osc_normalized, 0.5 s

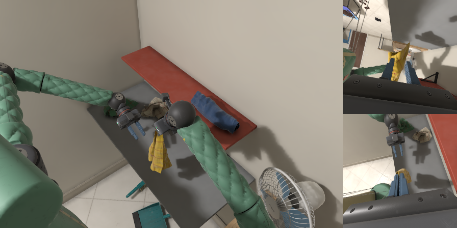R 554 238 393, -4 57 -82, 100 7 0, 2. L 541 414 178, 6 -91 -40, 100 6 0, 30. Base. Camera 208 -330 1164, 39 57 -72, 82 -57 0

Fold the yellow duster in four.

[-0.025, 0.004, 0.007, -0.036, -0.205, 0.315, 1.00, 0.000, 0.000, 0.000, 0.000, 0.000, 0.000, 0.46, 0.000, 0.000, 0.000]
